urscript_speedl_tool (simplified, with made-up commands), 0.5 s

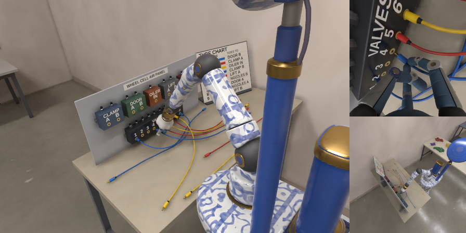R -147 747 1107, -36 83 42, 53 55 -64, 15, tips 0 28 100, 10 2 143, -8 2 143. Base. Camera 814, -5 51 86, 100 9 0

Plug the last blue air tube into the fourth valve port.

speedl(in_tool([0.000, -0.002, 0.003, -0.01, 0.00, 0.01]), a=5)
rq_move(255)
set_thumb([0.000, 0.000, 0.000])
set_index([0.000, 0.000, 0.000])
set_middle([0.000, 0.000, 0.000])
set_base([0.000, 0.000, 0.000])
